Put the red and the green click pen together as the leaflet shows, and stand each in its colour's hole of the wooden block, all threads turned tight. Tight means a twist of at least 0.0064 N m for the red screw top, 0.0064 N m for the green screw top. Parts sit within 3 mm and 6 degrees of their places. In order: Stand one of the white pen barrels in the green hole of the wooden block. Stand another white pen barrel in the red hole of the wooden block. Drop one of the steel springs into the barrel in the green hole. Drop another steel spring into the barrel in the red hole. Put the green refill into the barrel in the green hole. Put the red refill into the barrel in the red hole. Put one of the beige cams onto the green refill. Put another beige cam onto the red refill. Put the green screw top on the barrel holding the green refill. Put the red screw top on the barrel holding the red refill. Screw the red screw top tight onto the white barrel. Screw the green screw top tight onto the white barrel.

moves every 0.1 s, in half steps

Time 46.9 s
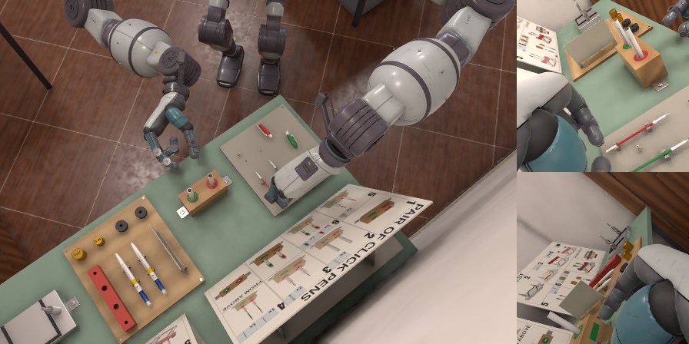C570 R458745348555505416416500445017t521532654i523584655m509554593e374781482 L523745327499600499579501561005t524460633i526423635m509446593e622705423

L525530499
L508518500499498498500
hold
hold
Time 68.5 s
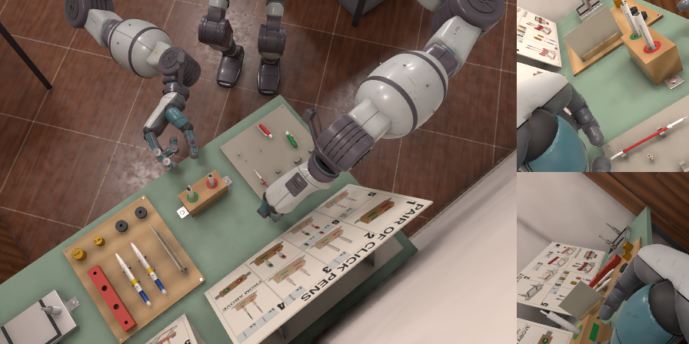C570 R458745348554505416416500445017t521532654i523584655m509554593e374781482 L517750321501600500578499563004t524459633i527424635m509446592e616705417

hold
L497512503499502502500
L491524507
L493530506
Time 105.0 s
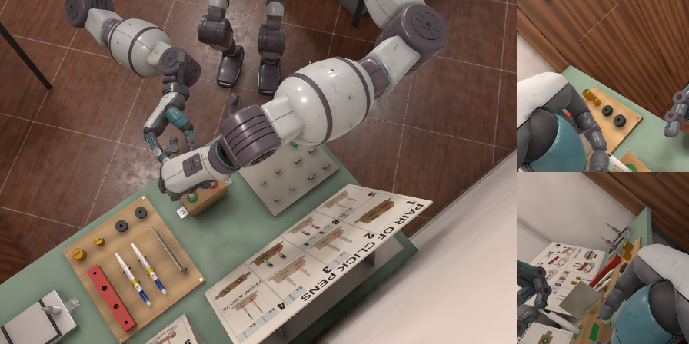C570 R458745348554505416416500445017t521532654i523584655m509554593e374781482 L466729323493600495595508531000t524453633i528433635m509445581e582702398

Lt500501500i500499500
hold
Lt501501500i500498500
Lt501502500i500498500
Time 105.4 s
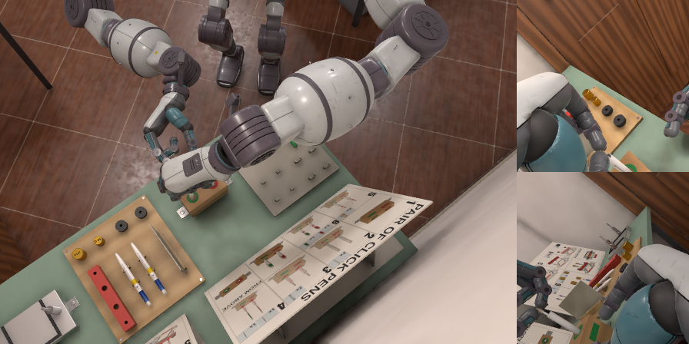C570 R458745348554505416416500445017t521532654i523584655m509554593e374781482 L466729323493600495595508531000t524454633i527432635m509445581e582702398

Lt500505500i499494500m500500501
Lt500507500i499492500m500501506
Lt500505500m500500507
Lm500500508
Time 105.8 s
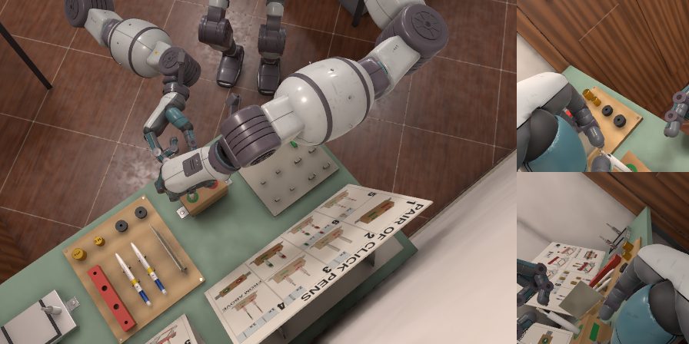C570 R458745348554505416416500445017t521532654i523584655m509554593e374781482 L466729323493600494595508531005t524460633i527424635m509446585e582702398

Lm500500506
Lm500500505
L500492500
L500476500
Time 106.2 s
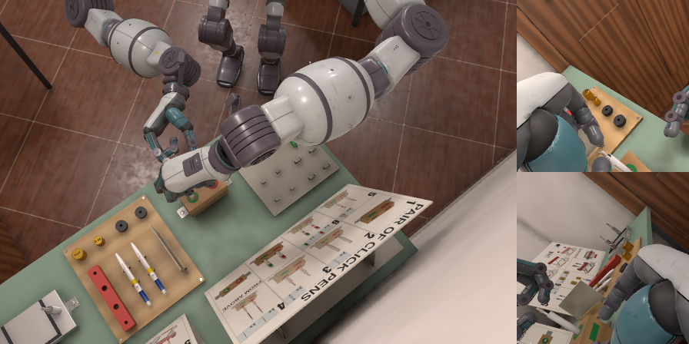C570 R458746348554505416416500445017t521532654i523584655m509554593e374781482 L466728322493600495595508531006t524461633i526423635m509445592e581701398

L513468515500498500500m500500501
L534472538501494498500
L553486555503492495500
L562502563505490494500e574492533
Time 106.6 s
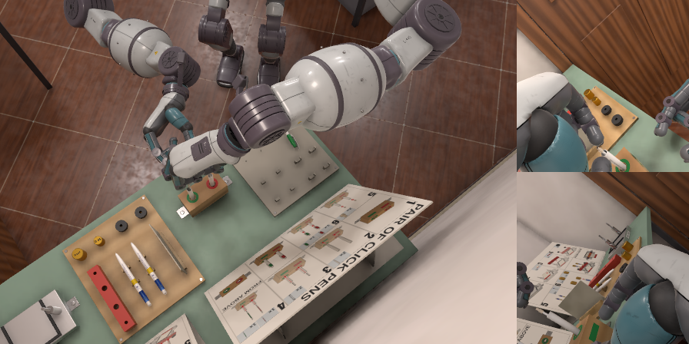C570 R458745348555505416416500445017t521532654i523584655m509554593e374780482 L473723330495600495594506534006t524461633i526423635m509445593e589699401

L560526564505490496500e575500537
L554548557505492496500
L548566551505494496500
L539574543505494496500
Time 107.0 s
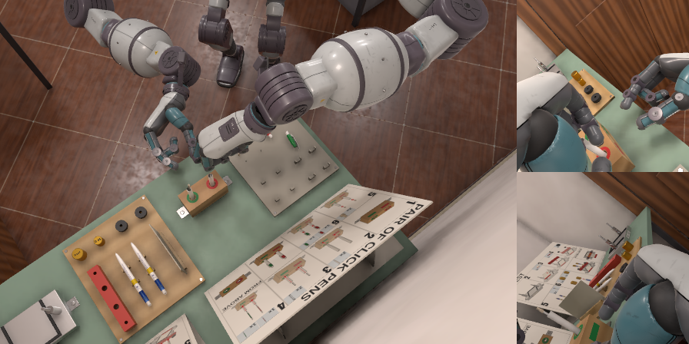C570 R458745348555505416416500445017t521532654i523584655m509554593e373781482 L485732342498600497591503541006t524461633i526423635m509446593e605702409

L534576538503494497500
L530574533503496497500e538522531
L524564524504496499500
L513548515
